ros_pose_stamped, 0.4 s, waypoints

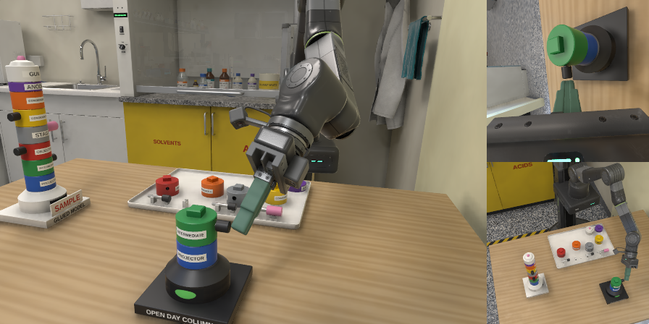R 850 -118 119, 54 -41 -74, -77 13 -63, 0. Base. Camera 1275 -80 331, -95 -8 -28, -9 100 1
pose: {position: {x: 0.8497, y: -0.1178, z: 0.1193}, orientation: {x: -0.560, y: 0.746, z: -0.347, w: 0.099}}
gripper: {position: 0.0000}
base: {forward: 0.0000, left: 0.0000, turn_left: 0.000}

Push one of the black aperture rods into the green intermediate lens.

pose: {position: {x: 0.8484, y: -0.1231, z: 0.1193}, orientation: {x: -0.560, y: 0.746, z: -0.347, w: 0.099}}
gripper: {position: 0.0004}
base: {forward: -0.0001, left: -0.0001, turn_left: 0.000}
